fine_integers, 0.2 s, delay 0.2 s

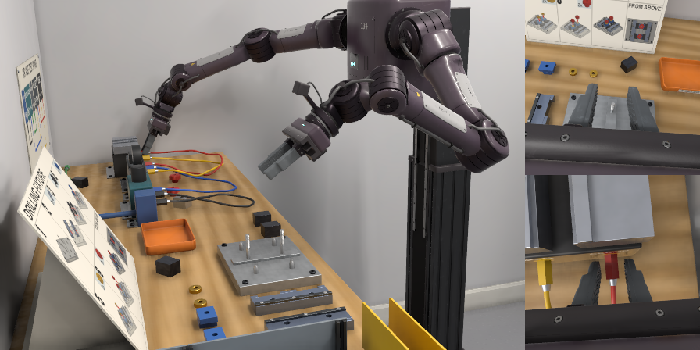R 686 -547 908, 48 0 -88, -2 -100 -1, 27. L 521 419 1059, 82 0 -58, 0 -100 0, 34. Base. Camera 825 1514 1358, -25 -93 -26, -96 27 -4
68649,-54726,90812,-30417,338,-7782,2732,52090,41851,105857,27897,76,14431,3443,0,0,0

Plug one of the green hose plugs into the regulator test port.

68326,-54757,91605,-30401,329,-7780,2757,52107,41888,105833,27887,86,14432,3443,-42,5,-5
